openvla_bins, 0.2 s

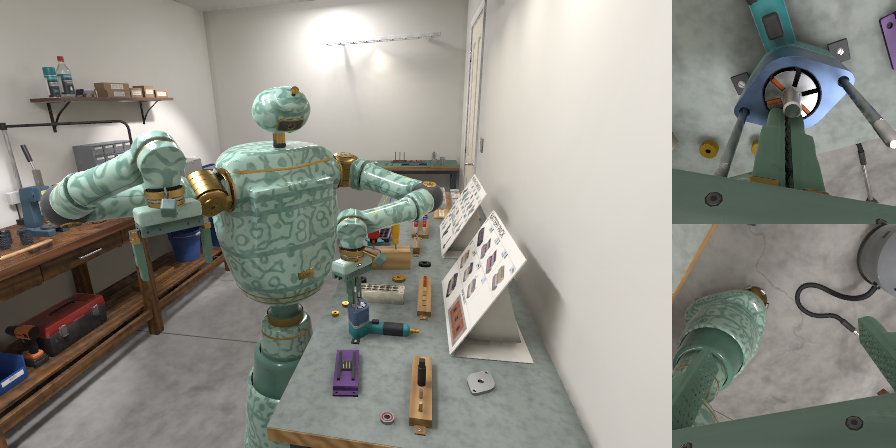R -307 79 765, 4 95 30, -78 22 -59, 110. L 48 205 1089, 3 95 30, -70 23 -67, 2. Base. Camera 613, -4 -95 -29

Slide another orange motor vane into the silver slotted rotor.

128 128 128 128 128 128 255 128 128 128 128 128 128 33 128 128 128
